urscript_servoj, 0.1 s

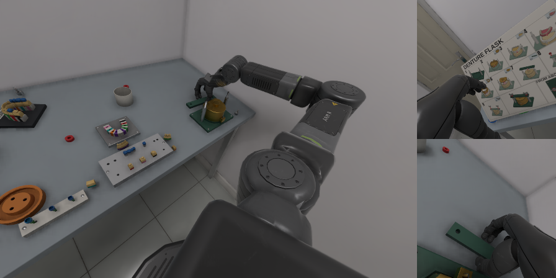R joints 87 107 -83 101 82 -45 19, 404 -614 777, 0 0 -100, 94 -33 0, 35, tips 15 23 124, 23 72 126, 6 73 125, -10 40 66, -21 39 59. L joints 76 116 -38 141 82 -50 45, 397 361 970, 34 0 -94, -94 0 -34, 96, tips 15 12 123, 21 -106 124, 4 -106 125, -13 -107 122, -28 -104 102. Torso joints 135. Base. Head -60 43. Camera 152 -73 1203, 19 -63 -75, -84 -50 21
servoj([1.5214, 1.8669, -1.4476, 1.7604, 1.4283, -0.7772, 0.3296]) # right
rq_move(163) # right
set_thumb([0.015, 0.023, 0.124]) # right
set_index([0.023, 0.072, 0.126]) # right
set_middle([0.006, 0.073, 0.125]) # right
set_ring([-0.010, 0.040, 0.066]) # right
set_little([-0.021, 0.039, 0.059]) # right
servoj([1.3198, 2.0183, -0.6575, 2.4653, 1.4264, -0.8779, 0.7779]) # left
rq_move(0) # left
set_thumb([0.015, 0.012, 0.123]) # left
set_index([0.021, -0.106, 0.124]) # left
set_middle([0.004, -0.106, 0.125]) # left
set_ring([-0.013, -0.107, 0.122]) # left
set_little([-0.028, -0.104, 0.102]) # left
set_torso([0.135])
set_base([0.000, 0.000, 0.0000])
set_head([-1.0433, 0.7492])

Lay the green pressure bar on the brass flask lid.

servoj([1.5182, 1.8639, -1.4528, 1.7582, 1.4238, -0.7689, 0.3338]) # right
rq_move(155) # right
set_thumb([0.015, 0.020, 0.125]) # right
set_index([0.023, 0.073, 0.126]) # right
set_middle([0.006, 0.073, 0.126]) # right
set_little([-0.021, 0.039, 0.060]) # right
set_base([0.000, 0.000, -0.0001])
